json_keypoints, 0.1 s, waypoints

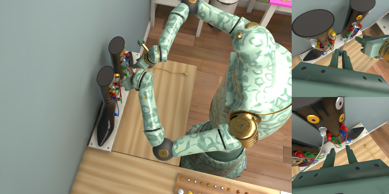R 565 -85 271, 56 -19 -80, -33 -94 0, 34. L 558 64 347, 40 -43 -81, -70 -71 3, 12. Base. Camera 348 730 1459, 9 -47 -88, -97 -22 2
{"right": {"points": [497.3, -61.9, 367.6, 573.9, -59.7, 271.4, 556.2, -110.4, 271.1]}, "left": {"points": [510.2, 115.5, 444.2, 546.8, 52.8, 347.3, 569.4, 75.9, 346.3]}, "base": [0.0, 0.0, 0.000]}

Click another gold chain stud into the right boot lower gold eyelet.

{"right": {"points": [486.2, -104.9, 325.8, 561.4, -96.7, 228.9, 547.8, -148.6, 228.8]}, "left": {"points": [501.4, 60.4, 438.8, 555.7, 7.1, 345.5, 565.0, 24.8, 343.0]}, "base": [0.1, 0.0, 0.000]}
